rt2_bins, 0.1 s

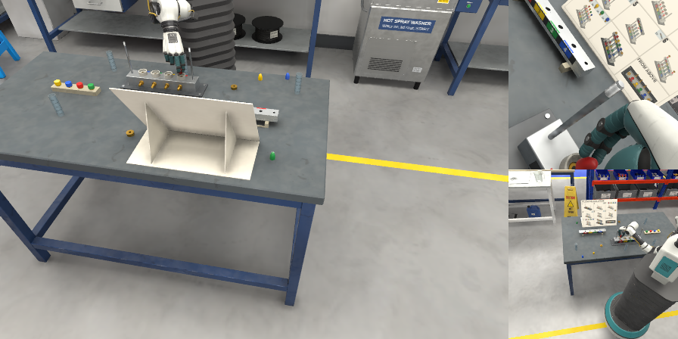R 490 -309 948, -2 -2 -100, 96 -27 -1, 11, tips 15 32 124, 24 58 125, 6 59 125, -10 43 56, -22 42 51. Base. Camera 1743 -703 1663, -60 36 -71, 51 86 1

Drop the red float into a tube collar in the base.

0 128 128 128 128 128 128 255 128 128 128 128 128 128 128 128 128 128 128 128 128 128 128 128 128 128
